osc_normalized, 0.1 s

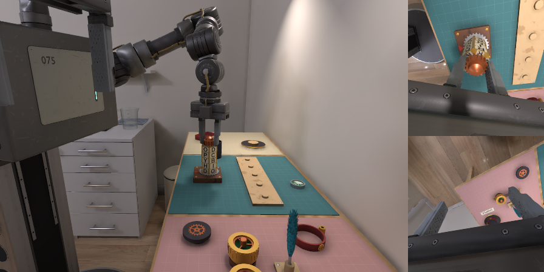R 420 -319 1125, 0 0 -100, 0 100 0, 110. L 451 177 928, 0 0 -100, 99 -13 0, 35. Base. Camera 609 -506 1138, -24 93 -27, 97 25 1

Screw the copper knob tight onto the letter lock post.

[0.000, 0.000, 0.000, 0.000, 0.000, 0.000, -1.00, 0.000, 0.000, 0.000, 0.000, 0.000, -0.334, 0.56, 0.000, 0.000, 0.000]
